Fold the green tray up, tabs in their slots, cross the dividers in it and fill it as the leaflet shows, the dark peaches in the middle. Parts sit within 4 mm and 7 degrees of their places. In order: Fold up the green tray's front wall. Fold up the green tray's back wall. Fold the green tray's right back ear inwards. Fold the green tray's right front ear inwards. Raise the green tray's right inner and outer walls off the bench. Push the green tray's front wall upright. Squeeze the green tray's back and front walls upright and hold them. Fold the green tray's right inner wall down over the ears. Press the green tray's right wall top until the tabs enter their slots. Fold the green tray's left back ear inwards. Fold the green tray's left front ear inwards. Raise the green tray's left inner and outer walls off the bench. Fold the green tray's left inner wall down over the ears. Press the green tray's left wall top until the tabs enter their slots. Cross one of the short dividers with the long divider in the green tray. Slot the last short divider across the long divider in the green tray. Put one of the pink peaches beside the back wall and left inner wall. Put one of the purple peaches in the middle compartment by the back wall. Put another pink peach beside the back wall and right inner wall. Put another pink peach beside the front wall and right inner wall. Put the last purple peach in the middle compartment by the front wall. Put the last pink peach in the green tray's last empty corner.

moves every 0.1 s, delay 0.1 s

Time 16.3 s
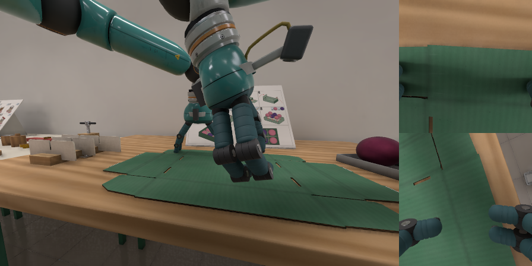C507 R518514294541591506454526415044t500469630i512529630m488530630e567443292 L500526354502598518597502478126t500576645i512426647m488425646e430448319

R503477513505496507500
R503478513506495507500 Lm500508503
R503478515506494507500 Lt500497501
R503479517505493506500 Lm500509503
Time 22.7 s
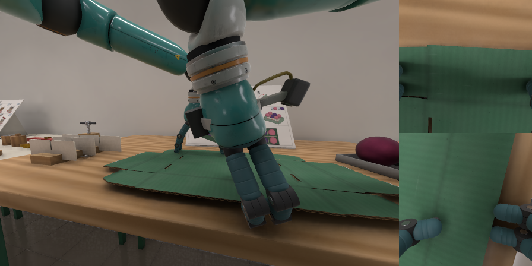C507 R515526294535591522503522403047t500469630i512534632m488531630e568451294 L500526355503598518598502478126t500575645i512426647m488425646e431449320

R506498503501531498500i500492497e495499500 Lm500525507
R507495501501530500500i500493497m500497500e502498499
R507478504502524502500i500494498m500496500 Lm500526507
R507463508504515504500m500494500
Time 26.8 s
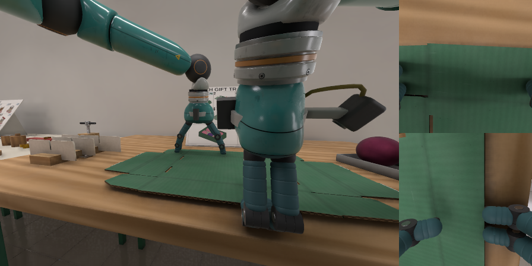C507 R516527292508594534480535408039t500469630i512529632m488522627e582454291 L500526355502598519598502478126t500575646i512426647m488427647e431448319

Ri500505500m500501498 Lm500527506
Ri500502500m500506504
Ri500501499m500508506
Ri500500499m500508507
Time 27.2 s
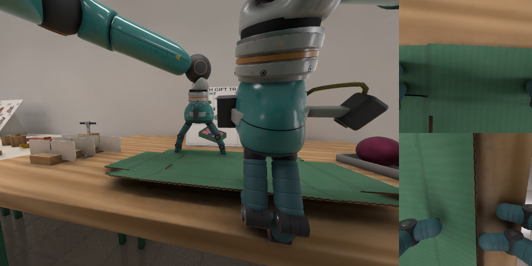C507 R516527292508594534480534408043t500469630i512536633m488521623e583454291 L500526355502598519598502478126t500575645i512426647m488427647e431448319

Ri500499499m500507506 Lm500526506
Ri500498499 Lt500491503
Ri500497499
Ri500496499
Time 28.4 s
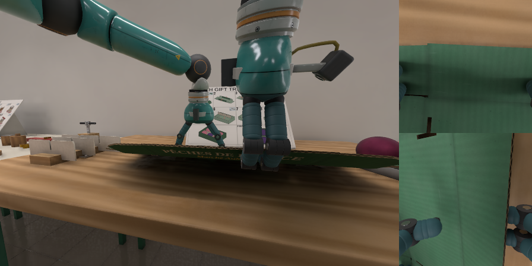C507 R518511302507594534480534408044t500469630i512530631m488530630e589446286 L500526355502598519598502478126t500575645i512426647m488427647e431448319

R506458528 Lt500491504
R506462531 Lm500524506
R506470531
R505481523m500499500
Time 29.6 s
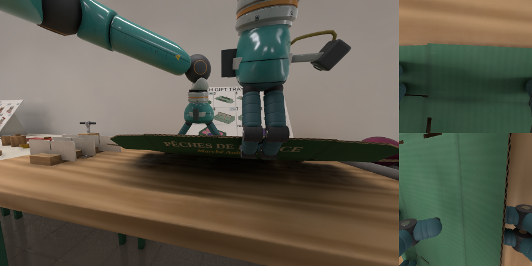C507 R518514301507594534481535408044t500469630i512529630m488530631e588446286 L500526355502598519598502478126t500575646i512426647m488427647e431448319

R499527496 Lm500522507
R500509500
hold
Lm500522506
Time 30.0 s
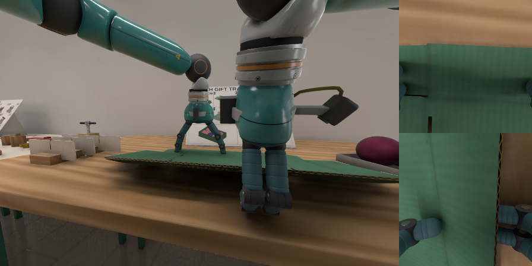C507 R517526298507594534480535408044t500469630i512530631m488530631e586454289 L500526355502598519598502478126t500575645i512426647m488427647e431448319

L498517497
L497500494498500501500
L496485487496500501500
L494483472494499500500m500515503
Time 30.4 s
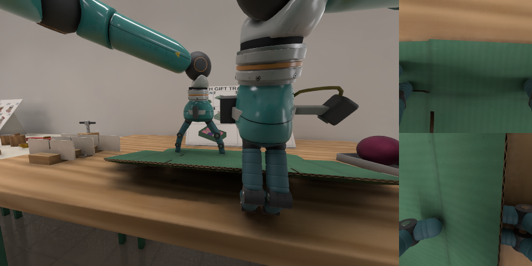C507 R517526298507594534481534408044t500469630i512530631m488530631e586453289 L499524353501599516598503478122t500571647i512426647m488439651e430447319

L491491457492499501500t500502500m500492498e486489494
L490499452490500501500t500505498m500482495e487493495
L491504457490500501500t500506498m500481495e491498497
L494513473493500501500m500487496e495504500
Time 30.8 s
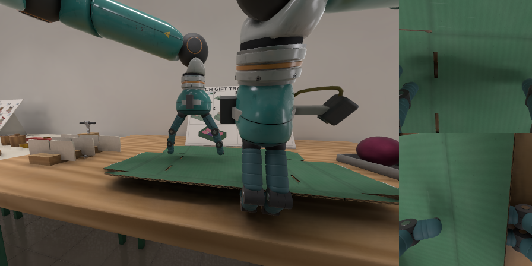C507 R517526298507594534481534408044t500469630i512530631m488530631e586453289 L495521335499600504598502479124t500572647i512426647m488435650e425444316

L497520488e499506502
L499520496e501508503
Ri500500499 L500515499m500499499
L499513500
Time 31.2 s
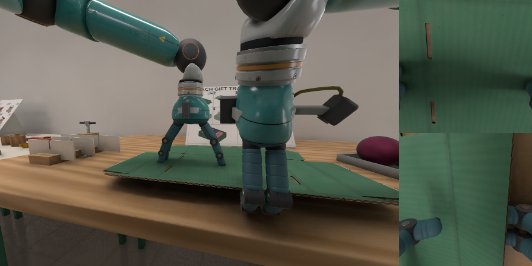C507 R517526298507594534481534408044t500469630i512530631m488530631e586454289 L494526329499600501598501478126t500575646i512425646m488425647e424445317

hold
L499513500i500502501
Lm500502501
R500498502
R502491506 Li500503501
R503483511 Lm500503501
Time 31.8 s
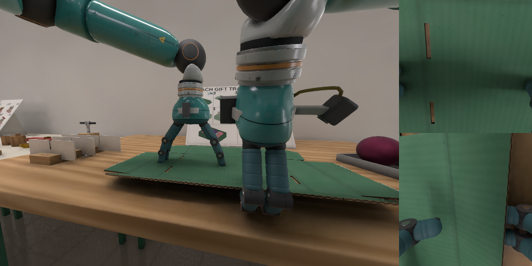C507 R517526298507594534481534408044t500469630i512530631m488530631e586453289 L494526330500600501598500478126t500575646i512424646m488425646e424446317

R504480517 Li500504501
R505481522 Li500504502
R505485526i500496498m500496498 Lm500503502
R506491529i500495498
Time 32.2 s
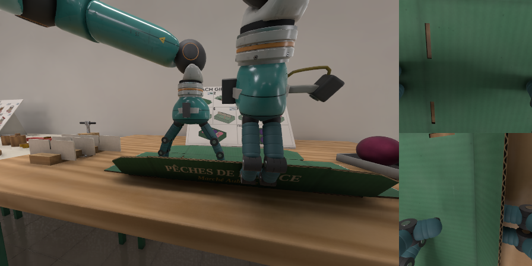C507 R519518304507594534481535408048t500469630i512534632m488534632e589450287 L494526330500600501598500479126t500575645i512425646m488425646e424446317

R506498530i500494498m500494497 Lm500504502
R506504529i500493498m500493497 Li500504502
R505507523500500500500i500493498m500492498
R503503516499500500500i500493498m500493498e501501500
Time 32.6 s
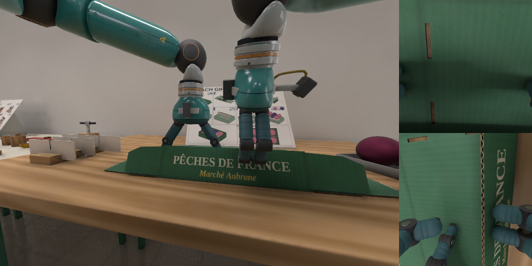C507 R521517316507594534481534408047t500469630i512533631m488533630e591451286 L494526330499600501598501479126t500576645i512425646m488425646e424446317

R503486514497500501500e501492497 Lt500499500
R504472518496500501500e501485495 Li500505501
R506478530494500501500i500499501m500499501
R507490537493500502500i500502502m500502502
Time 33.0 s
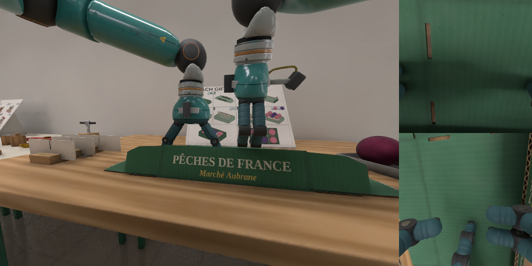C507 R523510324506595529481530407040t500469630i512526629m488526629e591448285 L494526330499600501598501479126t500576645i512426646m488425646e424446317

R505498524i500504502m500503502 Lm500504502
R502500508499500500500i500503501m500503501 Lt500498501
R500501502500500500500
Ri500501500 Li500505502
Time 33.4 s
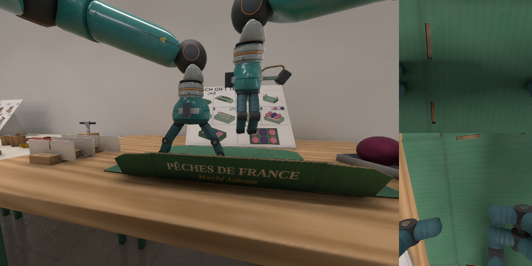C507 R524508332505597524480524405043t500469630i512529631m488528630e590449286 L494526330499600501598501479126t500576645i512426646m488425646e424446317

R501502506498500500500 Lt500498501
R505506524492499501500 Lm500505501
R509510540487499503500 Lt500497502m500505502
R510513543486499503500
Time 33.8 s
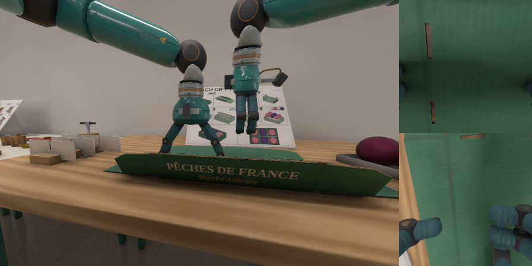C507 R525509336504598519481519404044t500469630i512530631m488529630e588451288 L494527330499600501598501479126t500576645i512426646m488425647e424446317

R509513539487499503500 Li500505503m500505502
R507519532488500503500
R505527524488500503500
R504532515489500502500
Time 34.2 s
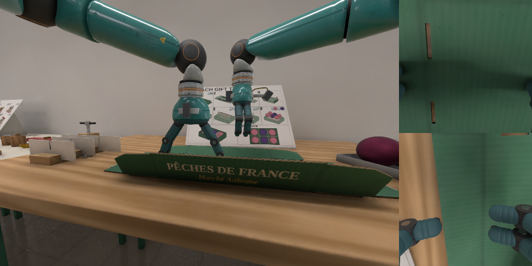C507 R529517353499600495481495402044t500469630i512530631m488529630e571462295 L494526330499600501598501479126t500576646i512425647m488426646e424446317

R502530506494500501500 Lt500497501
R501522498498500500500e500510501
R499511492e512501498 Li500506502
R498501489e516496497 Lm500506502
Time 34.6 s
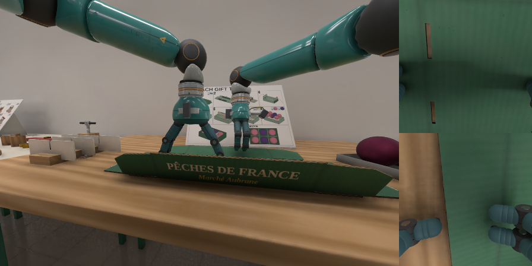C507 R530528354497599486482486403044t500469630i512530631m488529630e567468296 L494526330499600501598501479126t500576645i512425647m488426646e424446317

R498493489e513492498
R498488490501500500500
R498485488505500499500t500501499 Lt500496502i500506502
R497484485509500498500t500502499
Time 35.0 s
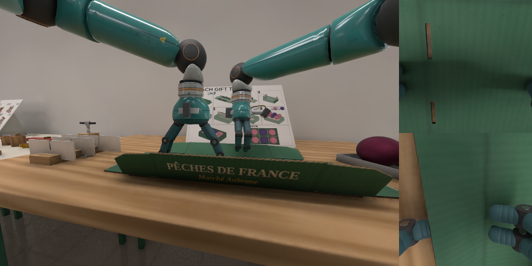C507 R529525349498599488482488402046t500467630i512530631m488529630e576463294 L494526330499600501598501479126t500576645i512426647m488426646e424446317

R497486481511500498500
R496490478512500498500t500505498
R495494475512500498500t500506498 Lt500495502m500506503
R494500474510500498500t500507497
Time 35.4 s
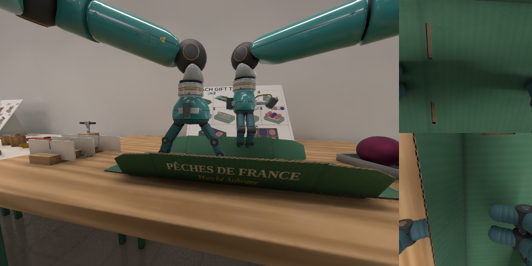C507 R528520342501600503482503402047t500465631i512530631m488529630e584459291 L494526329499600501598501478126t500576645i512426647m488426646e424446317

R495505474 Li500506502
R496507478500500500500t500507498e507498497
R497506485497500501500t500507498e502499500 Li500506501
R498495491495500501500e500497499
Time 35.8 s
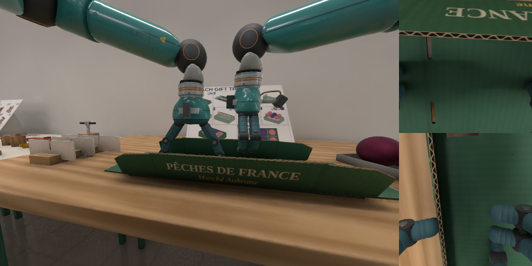C507 R526521332502599512482512402046t500466630i512530631m488530630e590457288 L494526329499600501598501478126t500575645i512426647m488426647e424446317

R499474495495500501500t500507498e498487498
R503464501495505502500t500506498
R509473508494514506500t500502500 Li500505502
R515487514493522509500t500497501
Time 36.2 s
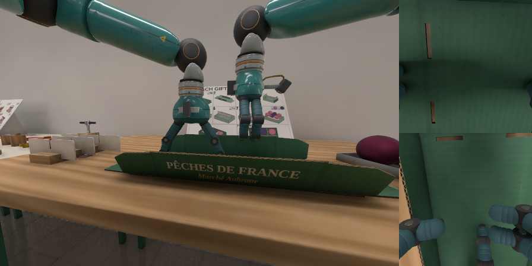C507 R526511329500600506478505403040t500473628i512530631m488530630e590452287 L494526330499600501598501478126t500575645i512427646m488426647e424445317

R519495516492527510500t500496502
R520498516492529510500t500496501 Lm500507502
R520499516493529510500e514504493
R520499516493529511500 Li500504503
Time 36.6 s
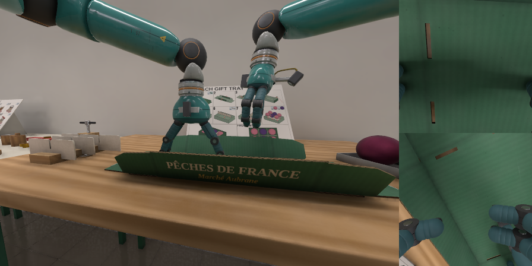C507 R533507335486599497444490418042t500470629i512530631m488530630e596454285 L494526330499600501598501478126t500575646i512427646m488426647e424445317

R520498516493529511500
R520498516493528510500 Lt500495501
R519499516493528510500 Li500504502
R519499515493529511500e515504491
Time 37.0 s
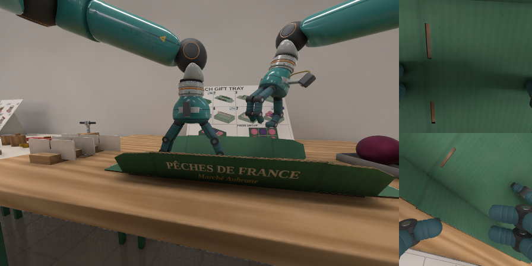C507 R541506341468595497417471452043t500469629i512530631m488530630e602457281 L494526330499600501598501478126t500575645i512427647m488426646e424445317

R520499515493529511500e515503489 Lt500495502
R520498516493528510500e513503490 Li500504501
R519499515492528510500
R515499512494523508500
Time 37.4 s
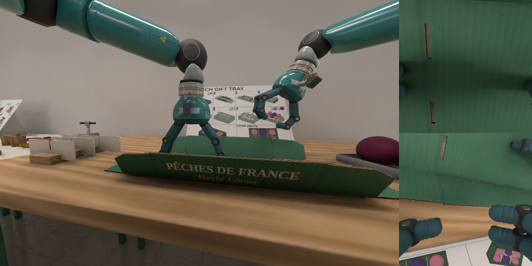C507 R550505348453588504412453494043t500469629i512530631m488530630e608459277 L494526330499600501598501478126t500575645i512427647m488426646e424445317

R508500507497512504500 Lt500494503i500503501
hold
hold
hold
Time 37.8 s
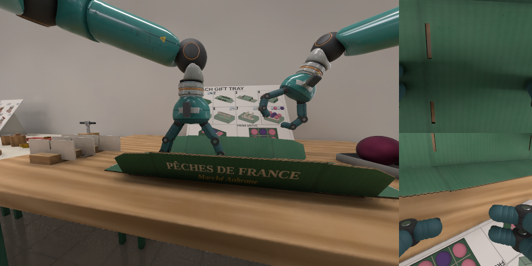C507 R554504351448585510417447516043t500469629i512530631m488530630e610460275 L494526330499600501598501478126t500575645i512426647m488426646e424445317

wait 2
R500501500
Li500503501
R500502501
hold
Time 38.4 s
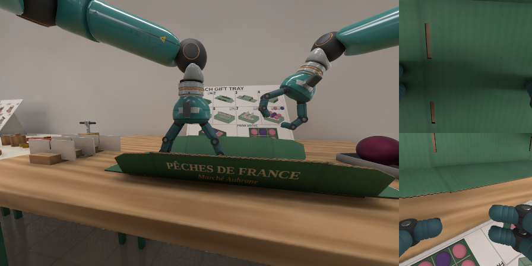C507 R553504351448585510417447516043t500469629i512530631m488530630e611460275 L494526330499600501598501478126t500575645i512426647m488426646e424445317

hold
R503520500500501500500 L498514500
R506536496500502500500 Lm500506503
R504530484 L498515500
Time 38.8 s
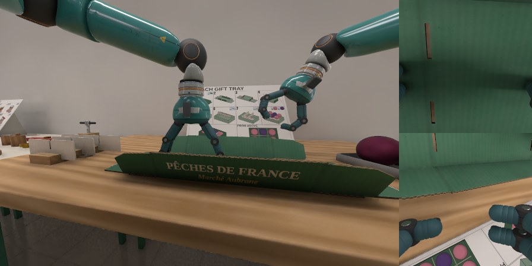C507 R554508351448585510417447516043t500469629i512530631m488530630e611462274 L494526330500600501598501478126t500575646i512426647m488426646e424446317

R497513472e519497479
R486506469 Lm500507503
R475507472 L497516500t500495502
R467512480 Li500503502
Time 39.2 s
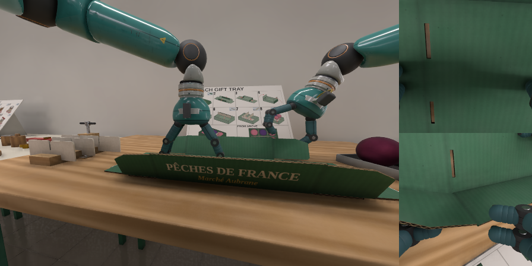C507 R551517339448585511417447517044t500469629i512530631m488530630e619463266 L494527330500600501598501478126t500575646i512426646m488425647e424446317

R464514492 L497517500
R464510509
R468504523e475501526 Lt500496502
R480501522 Li500503501m500508502
